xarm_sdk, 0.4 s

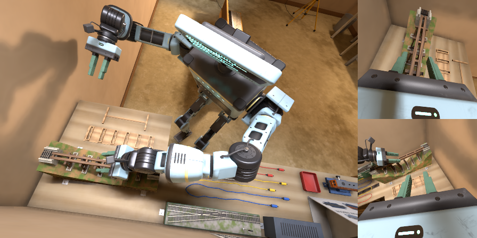R 557 -293 315, 72 39 -58, 47 -88 -1, 30. L 723 -49 153, 53 -62 -58, -76 -65 0, 51. Base. Camera 694 196 837, -42 -25 -87, -72 68 15
right.set_servo_cartesian([557.4, -293.0, 314.9, -178.8, -54.8, 26.8])
right.set_gripper_position(236)
left.set_servo_cartesian([722.7, -48.9, 152.6, -179.6, -54.7, -49.6])
left.set_gripper_position(393)
base.move(0.0, 0.0, 0.0)

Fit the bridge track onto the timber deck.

right.set_servo_cartesian([556.8, -292.8, 315.4, -178.8, -54.8, 26.8])
left.set_servo_cartesian([699.7, -22.2, 211.1, -179.6, -54.8, -49.6])
base.move(-0.2, 0.2, 0.0)
